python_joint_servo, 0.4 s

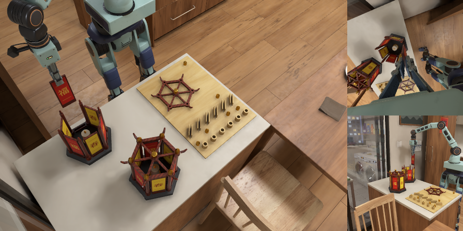R joints 45 28 -19 83 10 71 28, 313 -455 368, 0 1 -100, -100 5 0, 6. Torso joints 437. Base. Camera 1043 -599 1190, -37 37 -85, 66 75 4
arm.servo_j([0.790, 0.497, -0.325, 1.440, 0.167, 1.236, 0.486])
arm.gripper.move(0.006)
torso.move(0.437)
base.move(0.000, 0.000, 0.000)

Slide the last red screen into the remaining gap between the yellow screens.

arm.servo_j([0.797, 0.597, -0.310, 1.580, 0.203, 0.993, 0.457])
arm.gripper.move(0.000)
